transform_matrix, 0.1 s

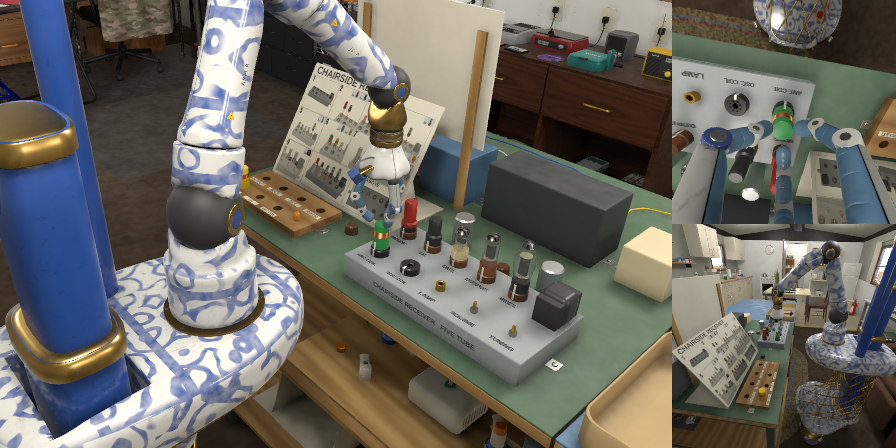R 423 2 934, 0 -2 -100, 36 93 -2, 29, tips 0 -23 146, 19 11 146, -19 11 145. Base. Camera -355 -711 1528, 59 63 -51, 74 -67 3
matrix: -0.935 0.355 -0.004 0.423 0.355 0.934 -0.024 0.002 -0.005 -0.024 -1.000 0.934; gripper: 0.029; thumb: 0.000 -0.023 0.146; index: 0.019 0.011 0.146; middle: -0.019 0.011 0.145
base: 0.000 0.000 0.000

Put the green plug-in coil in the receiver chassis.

matrix: -0.935 0.355 -0.008 0.422 0.355 0.935 -0.018 0.036 0.001 -0.020 -1.000 0.943; gripper: 0.040; thumb: 0.000 -0.028 0.146; index: 0.024 0.014 0.146; middle: -0.024 0.014 0.146
